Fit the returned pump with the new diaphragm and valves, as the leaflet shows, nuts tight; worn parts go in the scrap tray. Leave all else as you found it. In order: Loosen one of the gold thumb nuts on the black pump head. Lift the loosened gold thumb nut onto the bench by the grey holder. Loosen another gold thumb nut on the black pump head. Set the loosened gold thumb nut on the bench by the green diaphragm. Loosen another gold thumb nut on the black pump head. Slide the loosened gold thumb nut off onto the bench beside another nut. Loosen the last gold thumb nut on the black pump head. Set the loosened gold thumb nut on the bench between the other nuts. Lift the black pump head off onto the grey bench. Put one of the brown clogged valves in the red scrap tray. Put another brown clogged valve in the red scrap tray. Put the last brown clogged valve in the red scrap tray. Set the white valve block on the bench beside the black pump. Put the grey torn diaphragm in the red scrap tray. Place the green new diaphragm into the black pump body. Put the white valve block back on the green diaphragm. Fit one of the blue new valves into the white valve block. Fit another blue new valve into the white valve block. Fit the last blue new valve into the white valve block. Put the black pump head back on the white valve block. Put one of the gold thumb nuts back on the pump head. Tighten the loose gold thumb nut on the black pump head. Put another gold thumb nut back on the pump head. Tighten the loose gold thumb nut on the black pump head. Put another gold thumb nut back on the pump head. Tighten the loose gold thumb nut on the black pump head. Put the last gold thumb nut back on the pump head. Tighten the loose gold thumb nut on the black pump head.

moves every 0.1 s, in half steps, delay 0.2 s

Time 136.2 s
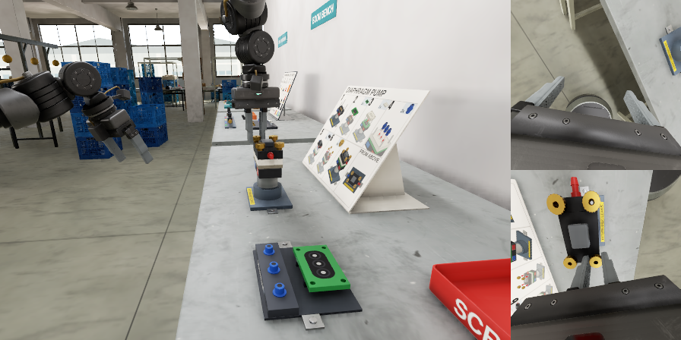C517 R497535437500600500407500462021e500435383 L421545432532591528581488443110e346521370

R500500502500372500500e502504500
R500500502500372500500
R500500502500380500510
R500500502500422500506
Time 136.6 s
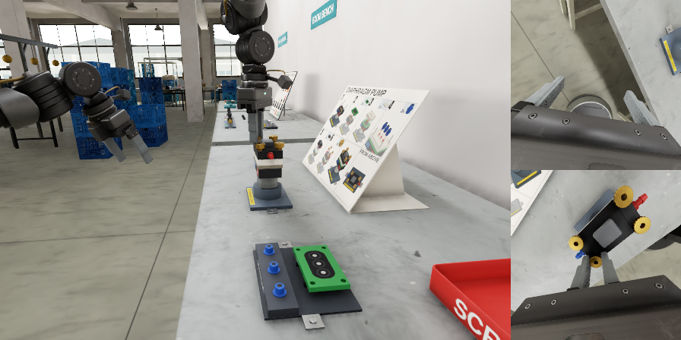C517 R497535437500600500471500404021e500434383 L421545432532591527581488443110e346521370

hold
R500500502500494500500
R500500500
hold
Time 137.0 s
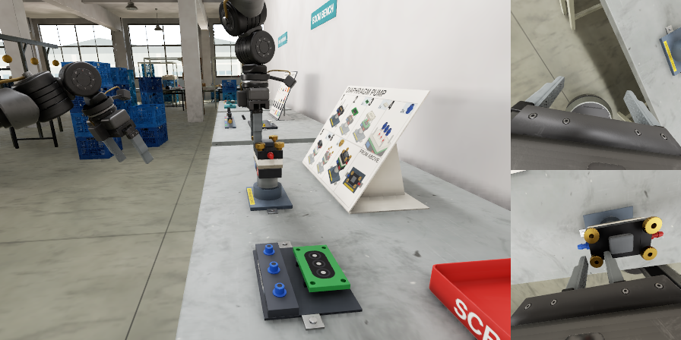C517 R497535438500600500517500401026e499431384 L421545432532591527581488443110e346521370

R500498498500510500500
R500498500500550500500
R500500500500596500500
R500502500500620500500
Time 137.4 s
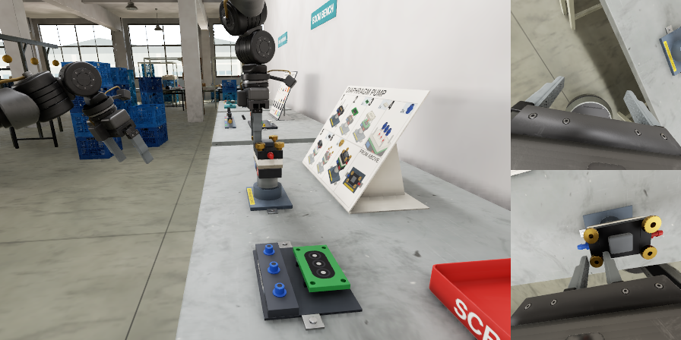C517 R497535437500600500511500401027e500431384 L421545432532591527581488443110e346521370

R500500500500626500500
R500500500500626500500
R500500498500626500500
R500500500500626500500
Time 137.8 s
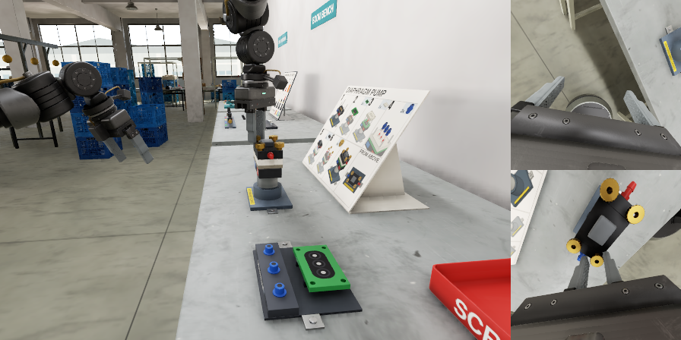C517 R497535438500600500434500425027e501436383 L421545432532591527581488443110e346521370

R500500500500628500500
R500500500500626500500
R500500498500628500500e500512498
R500500498500626500500e500504500
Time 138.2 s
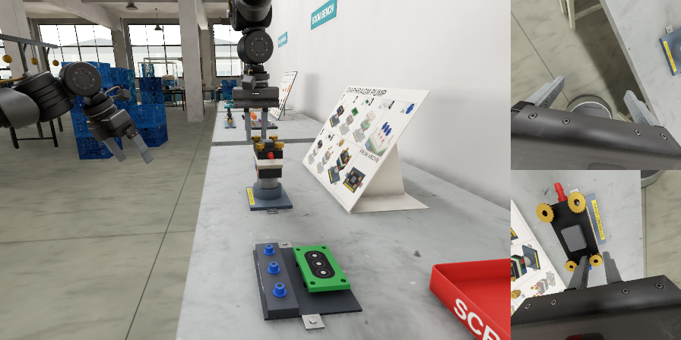C517 R497535438500600500400500505027e501442382 L421545432532591527581488443110e346521370

R500500500500626500500e497500504
R498500500500626500500e498500502
R498500500500626500500e500500500
R500500500500626500500e500500500
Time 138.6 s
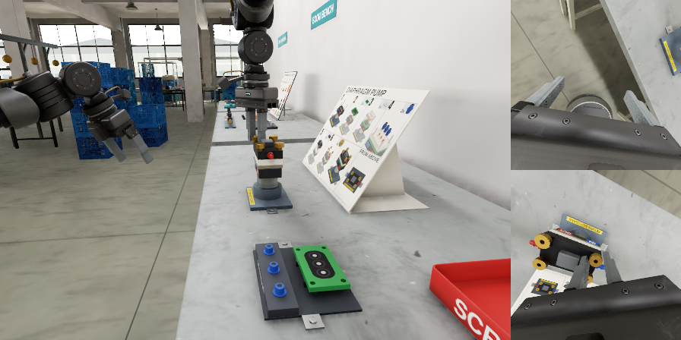C517 R497535437500600500442500581027e501444381 L421545432532591527581488443110e346521370

R502500500500628500500e498500502
R500498500500628500500e498500502
R498498500500626500500e500498498
R498500500500626500500e500500500
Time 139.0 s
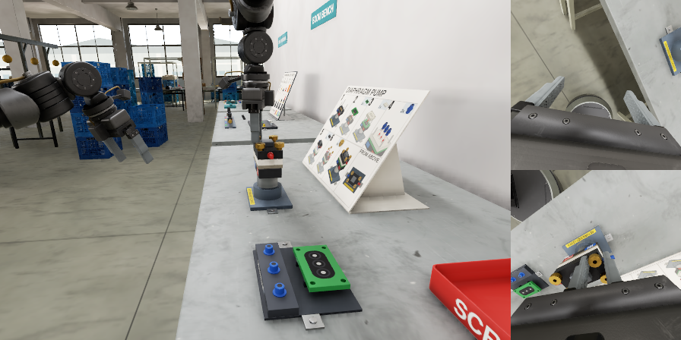C517 R497535438500600500528500596027e501444381 L421545432532591527581488443110e346521370

R500500500500628500500e500498498
R500500500500628500500e498500500
R500500500500628500500e498500500
R500500500500626500500e498502500
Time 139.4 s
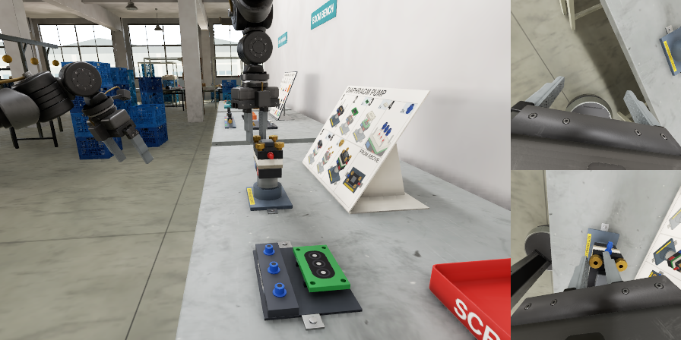C517 R497535437500600500592500538027e501444381 L421545432532591527581488443110e346521370

R500500500500626500500e501502496
R500498500500628500500
R500500498500618500473
R500500498500578500500
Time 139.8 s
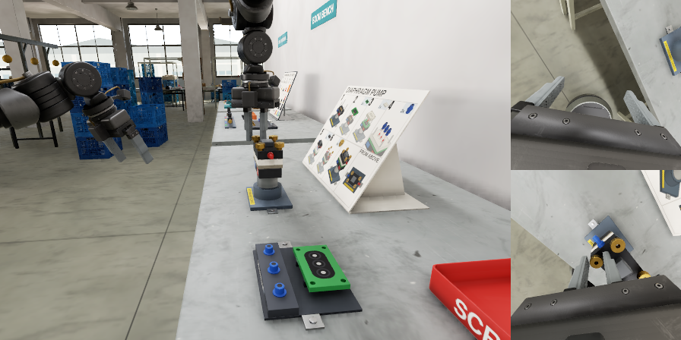C517 R497535438500600500588500452027e501444382 L421545432532591527581488443110e346521370

hold
hold
R500500502502500500500
hold
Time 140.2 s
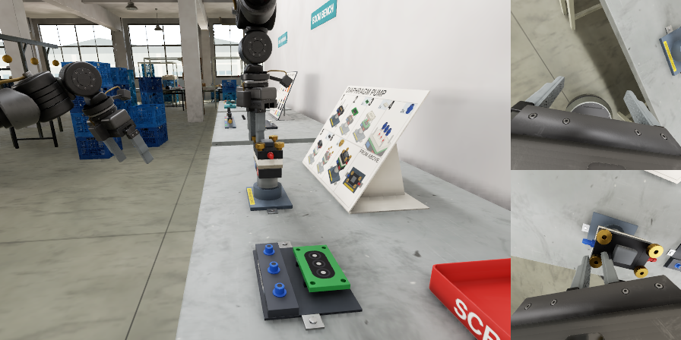C517 R497535437500600500558499418021e501446381 L421545432532591527581488443110e347521370

hold
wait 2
R500500502500450500500
R500500502500402500500e499478506
R500500502500378500500
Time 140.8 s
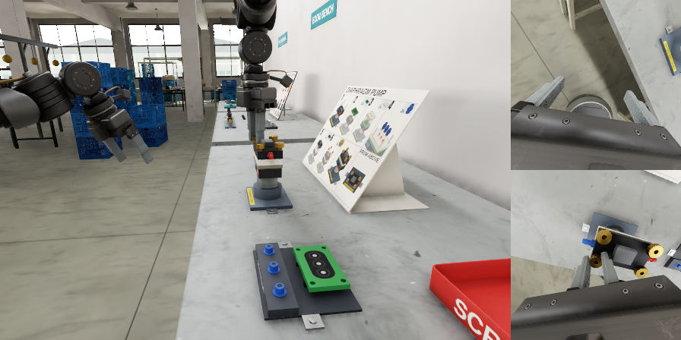C517 R497535437500600500560500420021e501446381 L421545432532591527581488443110e347521370

R500500502500376500500
R500500500500376500500
R500500500500376500500
R500500500500376500500e499468506
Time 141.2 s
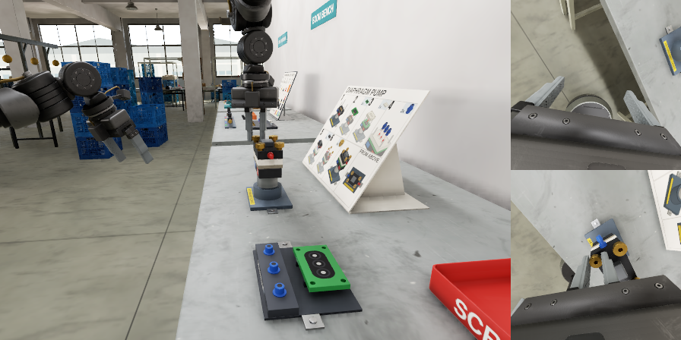C517 R497535437500600500600500492021e501442382 L421545432532591527581488443110e346521370

R502500500500374500500
R502500500500374500500
R502498500500374500500e499486504
R502498502500376500500
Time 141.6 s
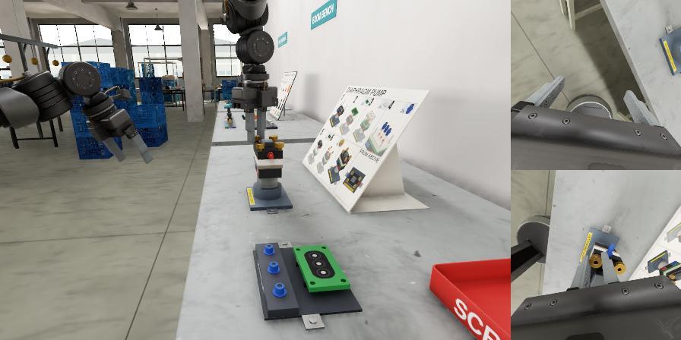C517 R497535437500600500570500571021e501437383 L420545432532591528581488443110e346521370

R502498502500376500500e498498500
R502498502500374500500e498504500
R502498502500376500500e498500500
R504498503500376500500e498498500
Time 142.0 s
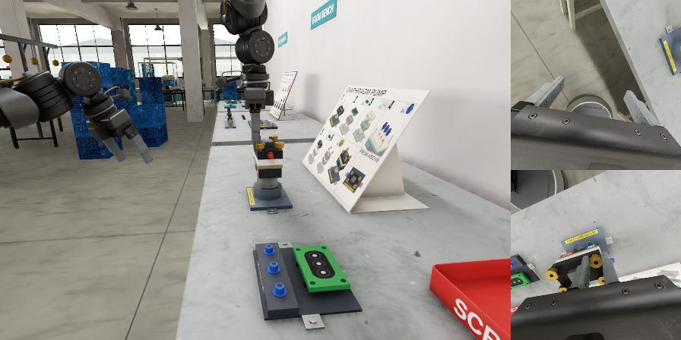C517 R497535437500600500489500599021e500434383 L421545432532591528581488443110e346521370

R504498503500376500500e498500500
R502498502502374500500e504498501
R501498504502374500500e502500500
R501498504502376500500e502500500
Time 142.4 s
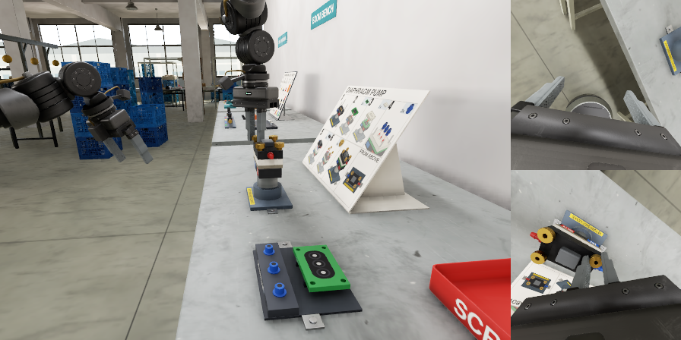C517 R497535437500600499416500555021e500434383 L420545432532591527581488443110e346521370

R501498504502378500500e502500500
R501498504502376500500e502496500
R501498504502374500500e504500501
R499498504502374500500e504500501
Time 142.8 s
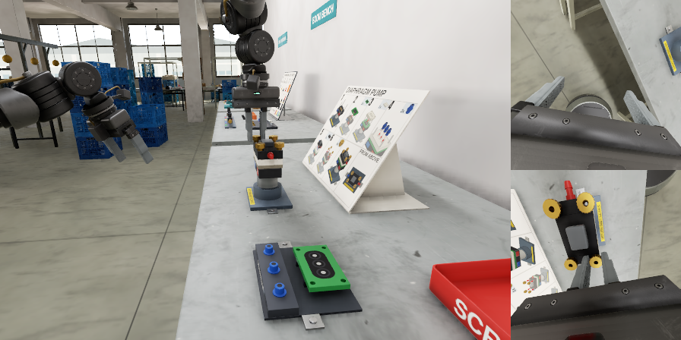C517 R497535437500600500404500471021e500434383 L421545432532591528581488443110e346521370

R499498504500376502500e498502500
R499498504500376502500
R499498504500384502510
R500498502500424500506
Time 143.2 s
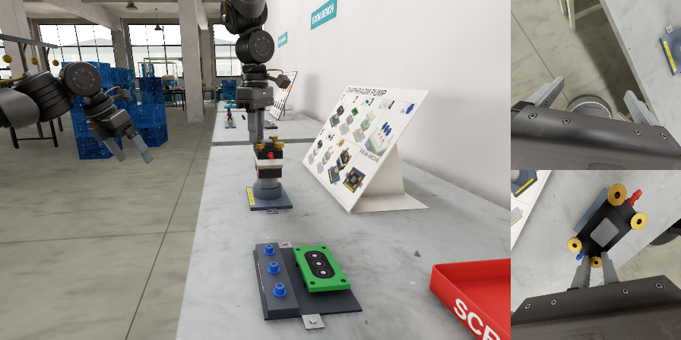C517 R497535437500600500462500407021e500434383 L421545432532591527581488443110e346521370

hold
R500498502500494500500
R500500500500508500500
R500500500500550500500
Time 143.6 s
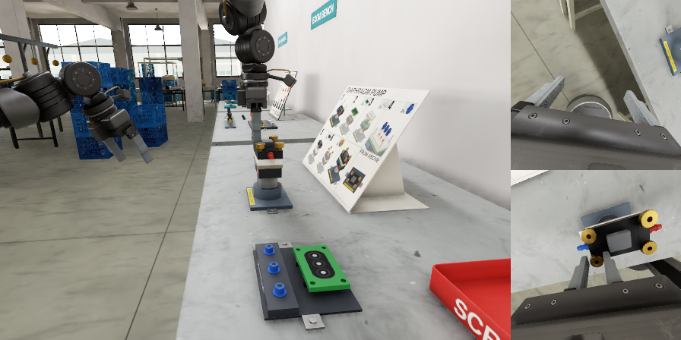C517 R497534438500600500506500400027e499431384 L421545432532591527581488443110e346521370

R500500498500596500500
R498500500500622500500
R500500500500628500500
R500502500500626500500
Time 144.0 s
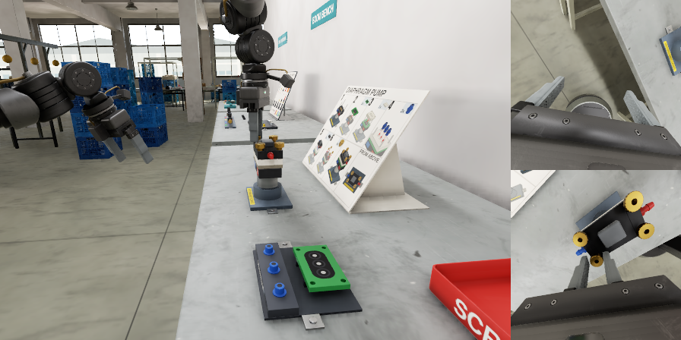C517 R497534438500600500463500407027e500433384 L421545432532591527581488443110e347521370

R500500498500628500500
R500500500500626500500
R500500500500626500500
R500500500500626500500
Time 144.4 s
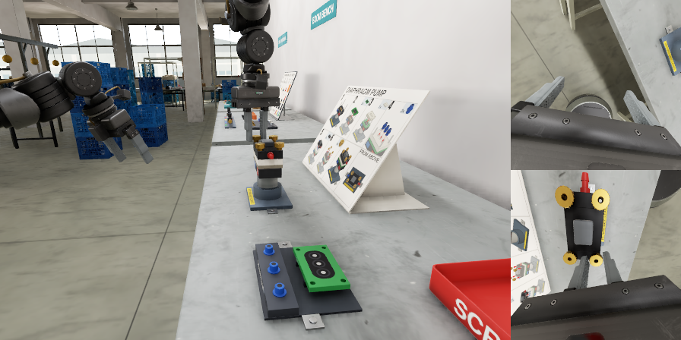C517 R497534437500600500404500471027e501439382 L421545432532591527581488443110e347521370

R500500498500628500500e502510498
R500500498500626500500e502502498
R500500500500628500500e500498500
R500500500500628500500e500500500
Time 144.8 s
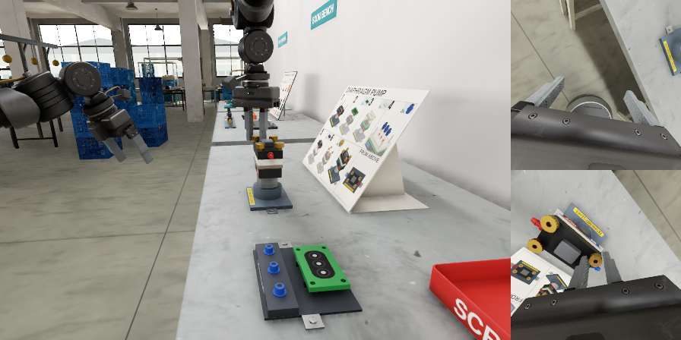C517 R497535437500600500418500557027e502443381 L421545432532591527581488443110e347521370

R500500500500628500500e499498504
R500498500500628500500e499498504
R500498500500628500500e500500502
R500500500500626500500e497504504
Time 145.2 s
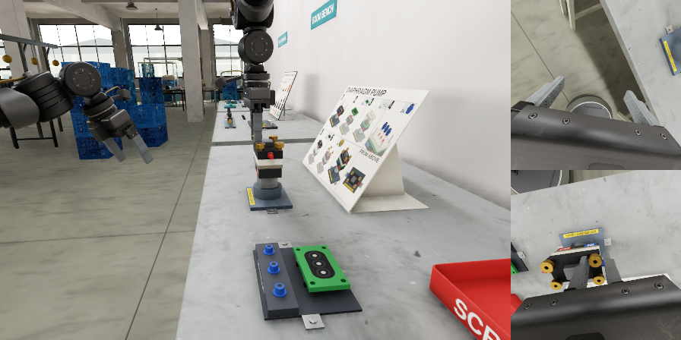C517 R497535437500600500494500600027e502443381 L421545432532591527581488443110e346521370

R500500500500626500500e498502502
R498500500500626500500e498500502
R498500498500628500500e502500498
R500500498500628500500e500502502
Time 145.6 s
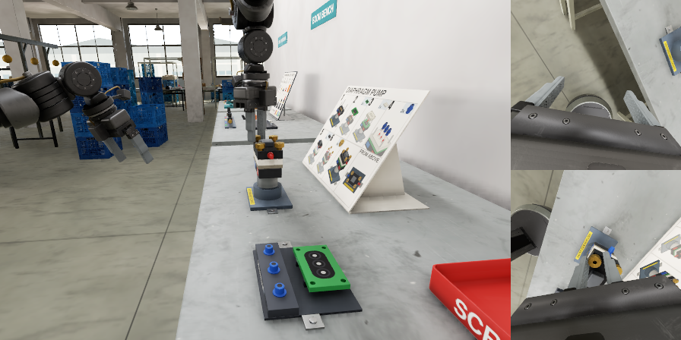C517 R497534438500600500574500568027e501443381 L421545432532591527581488443110e346521370

R502498500500628500500e497498504
R500500500500628502500e497500504
R498500500500628502500
R500500500500626500500e498512498
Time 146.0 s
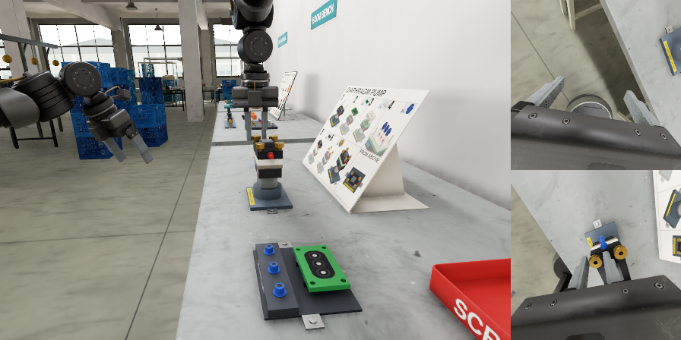C517 R497534438500600500599500484027e501443381 L421545432532591527581488443110e346521370

R500500500500620500473
R500500498500576500500
R500500498500532500500
hold
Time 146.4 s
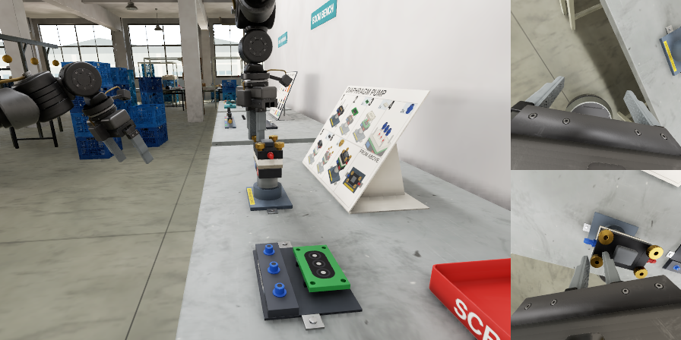C517 R497534437500600500553500415021e501445381 L421545432532591527581488443110e346521370

hold
hold
R498500502500450500500
R498500502500400500500
R498500502500374500500
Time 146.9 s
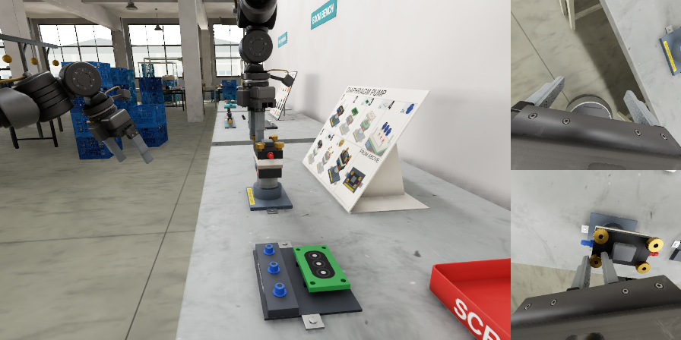C517 R497534437500600500548500412020e501446381 L421545432532591527581488443110e346521370

R498500500500374500500e504472503
R500500500500372500500
R500500500500372500500
R500500500500374500500
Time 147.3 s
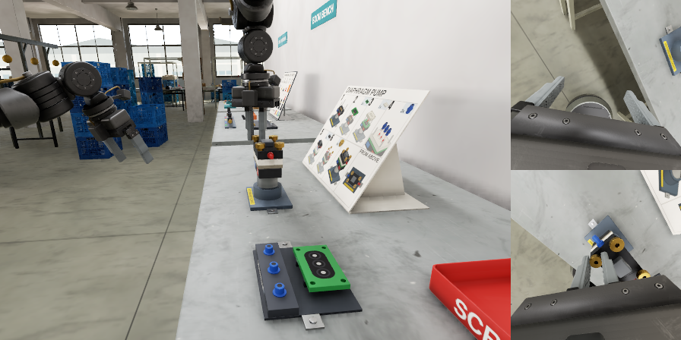C517 R497534437500600500596500471020e501442382 L421545432532591527581488443110e346521370

R500500500500372500500
R502500500500374500500e495466505
R502500500500374500500e497478506
R502502500500372500500
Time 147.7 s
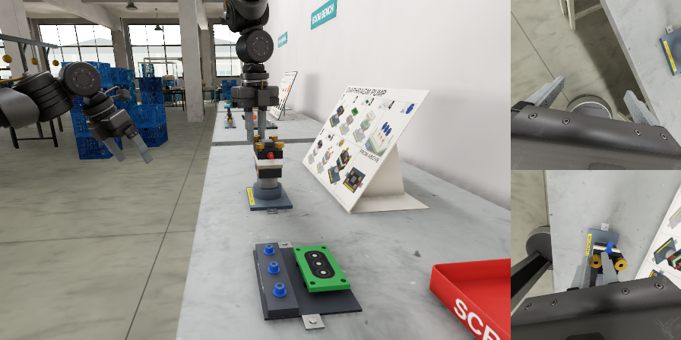C517 R497534437500600500582500558020e501437383 L421545432532591527581488443110e346521370

R504502501500374500500e500498500
R504502501500374500500e500504498
R504502503500374500500e500508498
R504502503500374500500e498502500
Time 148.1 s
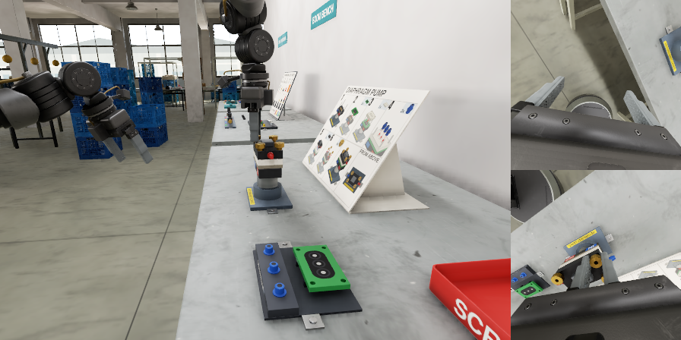C517 R497534437500600500506500600020e500434383 L420545432532591528581488443110e347521370

R504502503500374500500e498502500
R503502505502372500500e502502500
R503502505502372500500e502500500
R503502505502374500500e502500500
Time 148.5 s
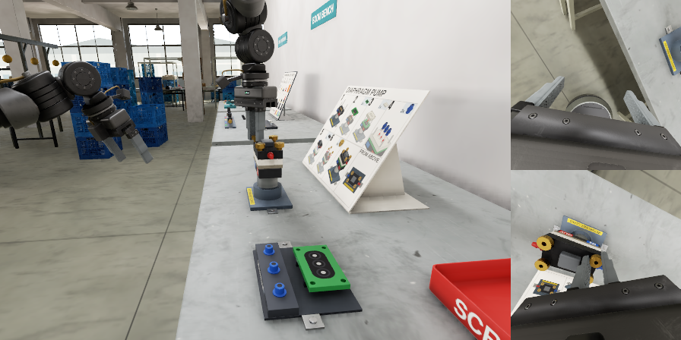C517 R497534437500600500426500567020e500434383 L421545432532591528581488443110e347521370

R501502504502372500500e502500500
R501502504502372500500e502500500
R501502504500372500500e498502500
R499502504500372500500e498502500
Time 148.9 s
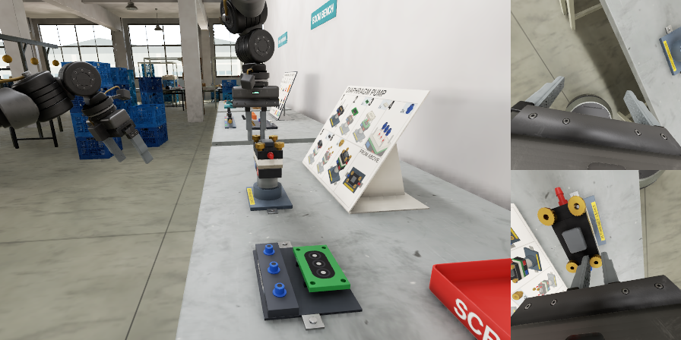C517 R497534437500600500401500484020e501434383 L421545432532591528581488443110e346521370

R499502504500374502500e498502500
R499502504500374502500
R499502504500380500510e493490503
R497502504500422500506
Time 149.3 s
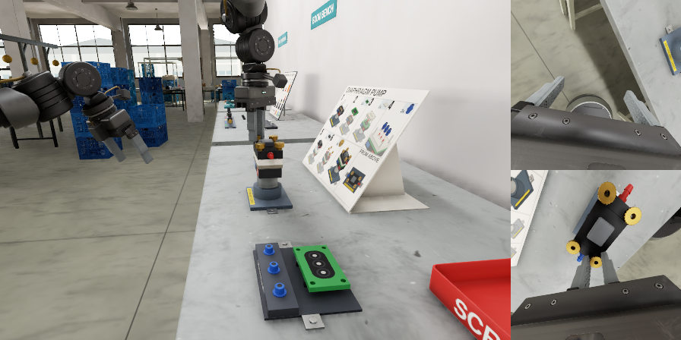C517 R497534437500600500451500413020e500433383 L421545432532591528581488443110e346521370

hold
hold
R502498500502508500500
R500498498502550500500
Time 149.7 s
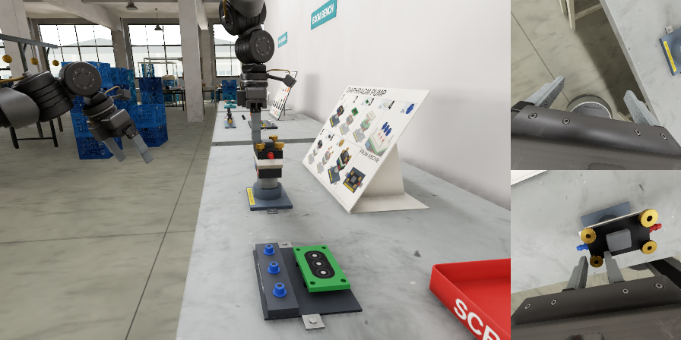C517 R497535438500600500506500400026e499432384 L421545432532591527581488443110e346521370

R500500498500596500500
R500500500500622500500
R502502500500628500500
R500500500500628500500
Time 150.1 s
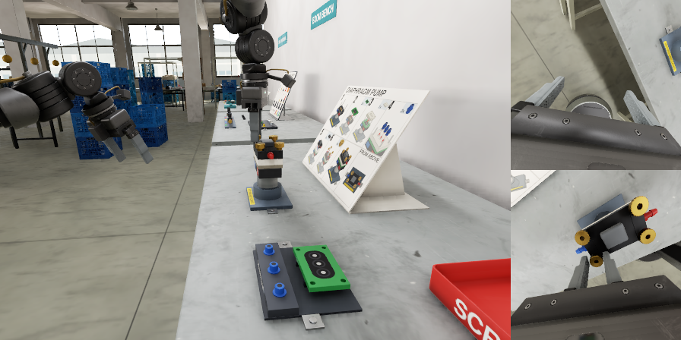C517 R497534437500600500473500404026e501434383 L421545432532591528581488443110e346521370

R500500500500626500500
R500500500500626500500
R500500500500628500500
R500500498500628500500e503516494
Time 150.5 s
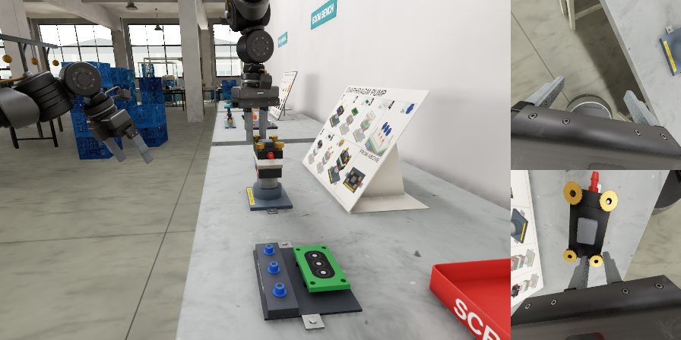C517 R497534438500600500408500461026e501440382 L421545432532591527581488443110e346521370

R500500500500628500500e500506498
R500500500500626500500e500500500
R498500500500626500500e498500502
R500500500500626500500e500500500
